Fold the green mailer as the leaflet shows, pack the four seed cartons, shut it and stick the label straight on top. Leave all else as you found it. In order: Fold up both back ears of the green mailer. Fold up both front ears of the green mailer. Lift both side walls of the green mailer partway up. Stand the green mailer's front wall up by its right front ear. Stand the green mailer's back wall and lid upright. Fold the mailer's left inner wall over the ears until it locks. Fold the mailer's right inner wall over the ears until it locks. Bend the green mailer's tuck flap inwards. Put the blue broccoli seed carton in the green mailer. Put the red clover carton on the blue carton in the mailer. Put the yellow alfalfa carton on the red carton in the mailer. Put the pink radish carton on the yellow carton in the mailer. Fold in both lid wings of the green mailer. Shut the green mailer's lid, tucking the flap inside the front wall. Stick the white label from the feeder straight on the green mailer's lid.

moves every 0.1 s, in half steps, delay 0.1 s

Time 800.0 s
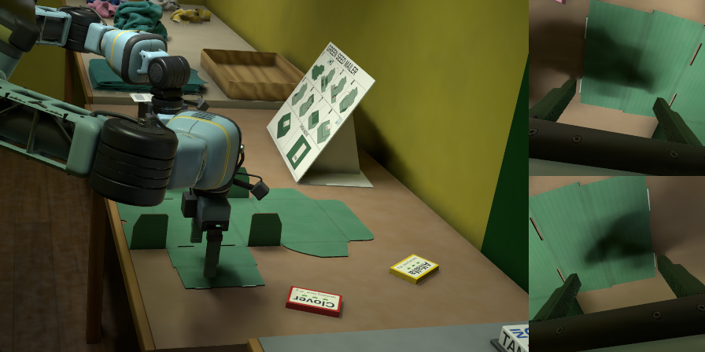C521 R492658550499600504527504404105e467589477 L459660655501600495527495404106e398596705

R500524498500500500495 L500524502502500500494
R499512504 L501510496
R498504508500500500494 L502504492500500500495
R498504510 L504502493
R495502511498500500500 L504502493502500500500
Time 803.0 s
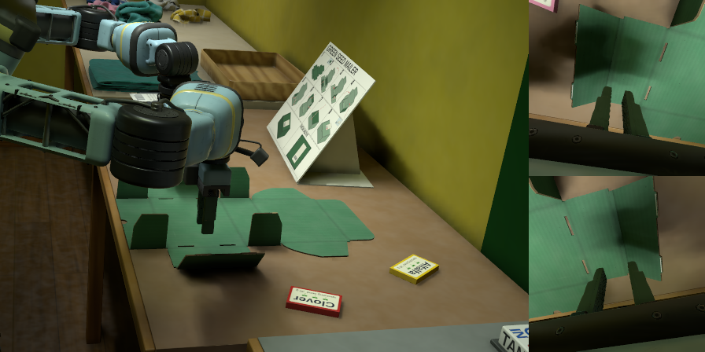C521 R491643559500600504527504404028e469584480 L463646647503600496527496404023e402591703

R506470458544500513500 L483466537461502491505
R509486455546500515500 L483478543459502490500
R509506453546500515505 L483496543459500490504
R513518456546500513500 L489512538462500489500
R509532471536500511500 L495528521471500491500
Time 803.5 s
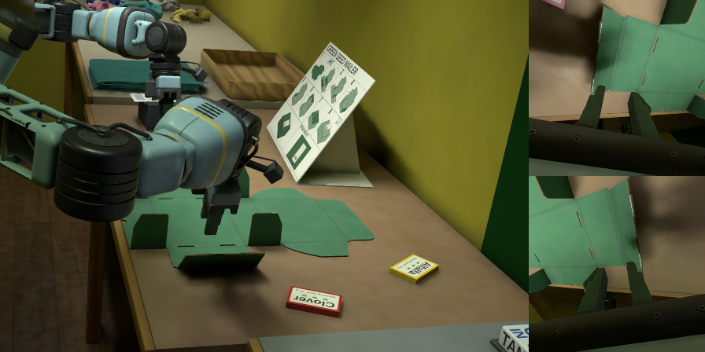C521 R493639547488589544525546414033e455588457 L459640658512591461525460412033e380593713

R500548502521500505500 L503546495484500496500
R494554525510500502492 L508554477494500499491e510516494
R493550531 L508548475500500500500
R492540527500500500496 L507534481502500500489
R493528519 L504526484
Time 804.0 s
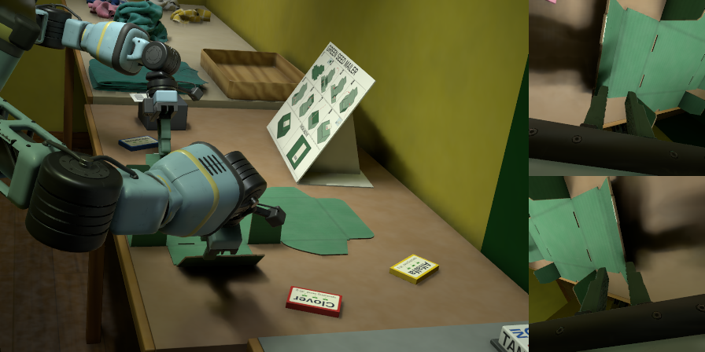C521 R493650549484581557523559422025e454594458 L459650656514587452523450417024e380596712

R495516511500500500479 L502516492500500500479
L501508496
R500504502
hold
hold
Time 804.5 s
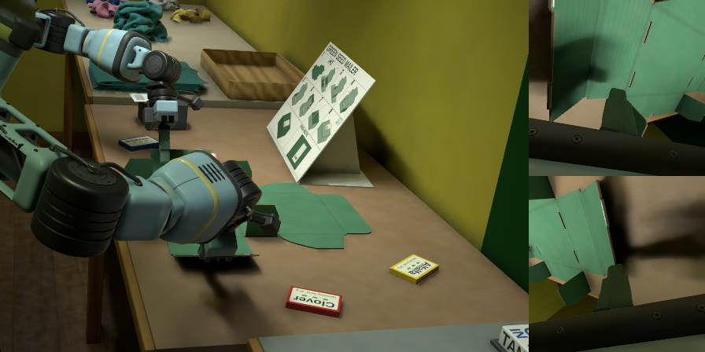C521 R492654551484581557523559422000e455596460 L460654653514587452523450416000e382598711

R500500500
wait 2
R501490496498502500500 L503488511
R502480490496504499510e498480491 L507472524500502500510
R504466484494506499506 L508458537498506500507
R505460481492506498516 L507454549498506500509
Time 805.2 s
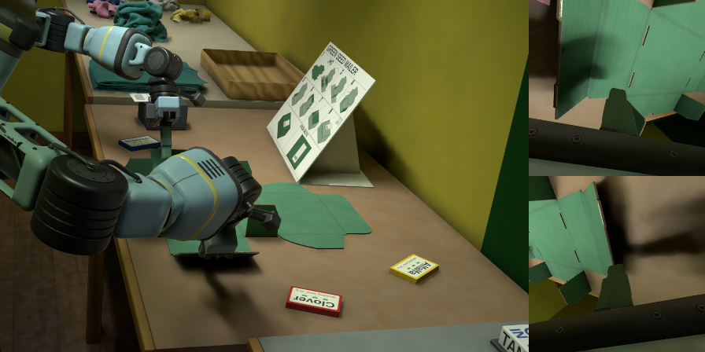C521 R492651550486582555522557421008e454593458 L461650657513587452522450416004e381597712

R503468486492504498500 L501464564
R501484494494502499522 L491482572500502500516
R500498502496500499500 L488498569
R499504506496500499511 L488508559500500500516
R499508506496500499500 L491516539
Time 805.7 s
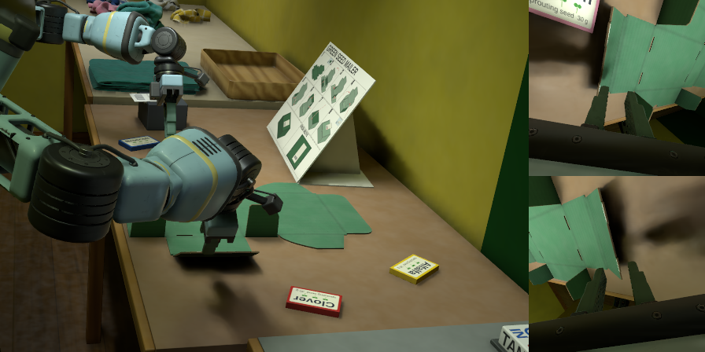C521 R492646548489585551520552417038e455590458 L460644674513586451520449416031e376594714

R499508504496500499505 L495520521500500500508
R499506504 L498516510
R499504504 L499512506
hold
hold
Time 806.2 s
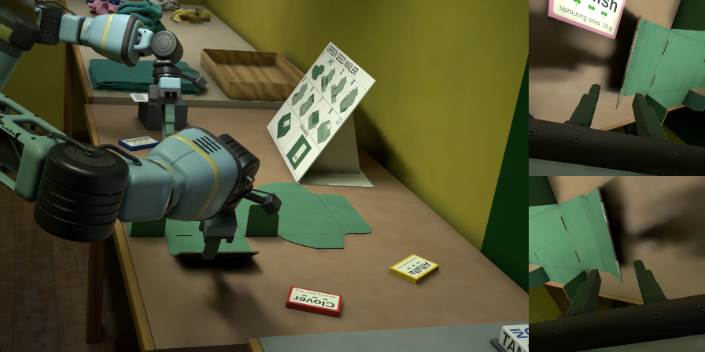C521 R492647549489586549520550416046e455591459 L459648679513586451520449416046e375595714

hold
R497514512500500500497 L503512486502500500497
R496528524500500500490 L507524473500500500491e511504497
R494536534 L511532464
R495530540500500500486 L511528464500500500486
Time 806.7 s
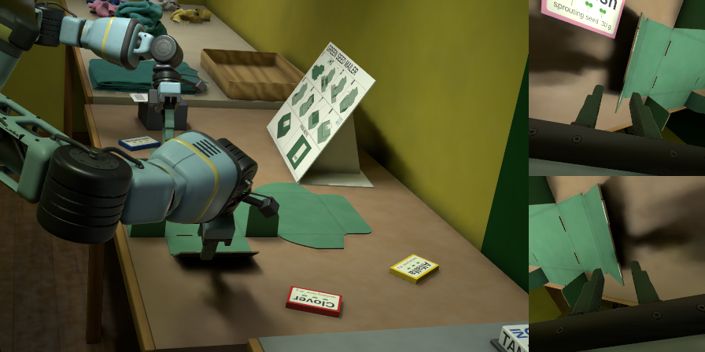C521 R492651552489586549520550416036e457593462 L460652675512586451520449416037e377596713

R491522539 L507528463
R491512537500500500491 L507522469500500500491
R493508531 L506516477
R495508521 L504512482
hold
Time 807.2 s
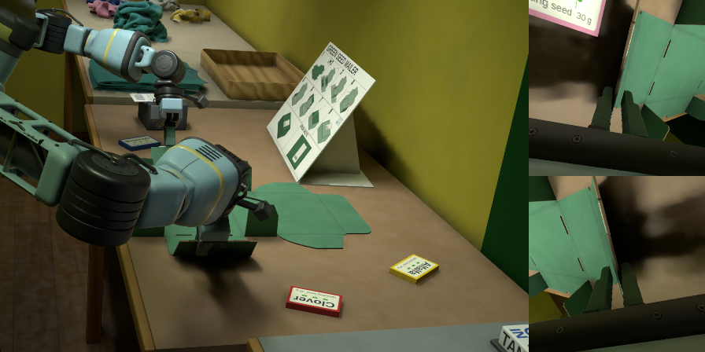C521 R490655561489587549520550416014e461596467 L461657667512586451520449416014e380599711

hold
R500500500
R500500502500500500486 L500500500500500500486
L500500498
hold
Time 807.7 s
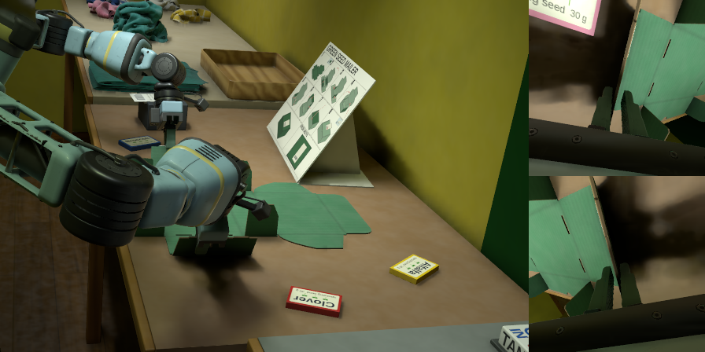C521 R489656563489586549520550416003e461596468 L462658666512586450520449416003e380599711

L500500502
hold
hold
R499496498486500497500 L499496494514500503500
R499492496471500493500e523470526 L499492485529500507500
R501492494459498490500 L500490475541500510500
